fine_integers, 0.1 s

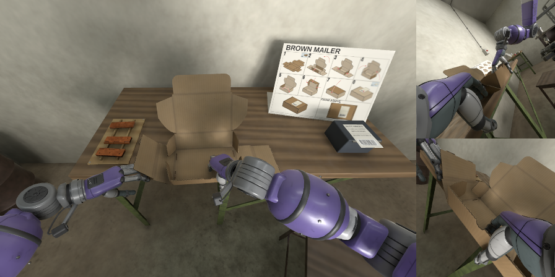R 425 -33 815, 4 1 -100, 90 43 4, 65, tips 16 17 128, 21 94 127, 3 100 125, -13 99 122. L 403 224 818, 30 -52 -80, -39 69 -61, 56, tips 15 -11 125, 21 -82 125, 4 -82 125, -12 -84 121. Base. Head 0 48. Camera 165 0 1307, 67 0 -74, 0 -100 0
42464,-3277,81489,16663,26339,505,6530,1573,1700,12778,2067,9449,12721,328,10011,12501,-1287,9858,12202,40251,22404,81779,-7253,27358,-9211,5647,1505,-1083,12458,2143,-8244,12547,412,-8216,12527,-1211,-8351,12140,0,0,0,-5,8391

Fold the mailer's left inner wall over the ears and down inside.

42507,-3504,80588,16193,26879,-7,3210,1606,3814,12427,2058,7762,12890,421,9236,12654,-1292,9835,12205,42307,19851,84968,-5317,28308,-9362,5730,1509,-1104,12455,2113,-8291,12548,394,-8277,12528,-1207,-8352,12143,-3,0,0,0,8367
